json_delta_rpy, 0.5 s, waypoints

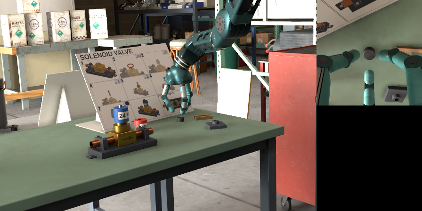R 541 -236 47, 0 0 -100, -93 -35 0, 38, tips 0 -27 153, 23 14 152, -24 14 152. Base. Camera -461 1349 444, 56 -81 -20, -83 -56 -5

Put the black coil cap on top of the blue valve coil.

{"arm": {"position": {"x": -0.2, "y": 0.0, "z": -29.1}, "thumb": {"thumb_x": 0.0, "thumb_y": 2.0, "thumb_z": 0.0}, "index": {"index_x": -0.9, "index_y": -0.3, "index_z": 0.0}, "middle": {"middle_x": 1.0, "middle_y": -0.3, "middle_z": 0.0}}, "base": {"forward": -0.1, "left": 0.0, "turn_left": 0.0}}
